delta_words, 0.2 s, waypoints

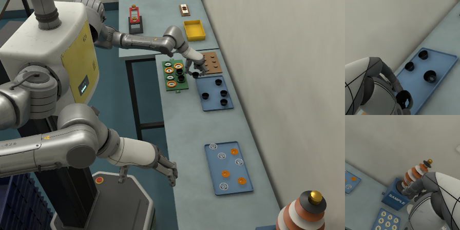R -84 679 466, 5 100 0, 100 -5 2, 104, tips 9 -10 133, 25 112 135, 7 113 135, -11 113 131. L 86 1036 1301, 4 100 -2, -97 5 22, 19, tips 16 -25 122, 18 -73 124, 7 -48 68, -11 -46 61. Base. Camera 1920, -2 71 70, 100 3 0

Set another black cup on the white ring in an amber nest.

R right 1 cw 1 L left 26 down 1 away 51 ccw 5 close 15t500494499i501506499m500500500r500500500 B500500500
